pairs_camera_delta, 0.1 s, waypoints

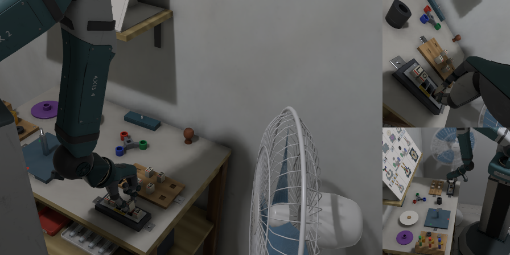R -148 178 991, 17 85 50, 50 -51 70, 7, tips 15 31 124, 16 61 126, 7 44 63. Camera 785, 4 -81 -59

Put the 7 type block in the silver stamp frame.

position x=+0 y=+1 z=+0 rotation rx=+0.1 ry=-0.1 rz=+0.0 grip=-7 thumb thumb_x=+1 thumb_y=+10 thumb_z=-3 index index_x=+1 index_y=-10 index_z=-3 middle middle_x=+0 middle_y=+0 middle_z=+0
